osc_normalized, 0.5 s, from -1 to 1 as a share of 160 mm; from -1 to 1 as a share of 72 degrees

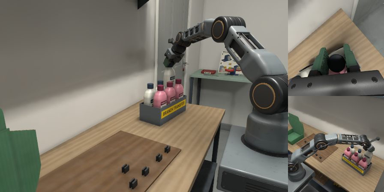R 594 -458 291, 56 -30 -77, -50 -87 -2, 34. Base. Camera 132 711 456, 46 -84 -28, -88 -48 0

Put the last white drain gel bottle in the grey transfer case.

[0.004, -0.002, -0.402, 0.000, 0.000, 0.000, 1.00, 0.000, 0.000, 0.000]
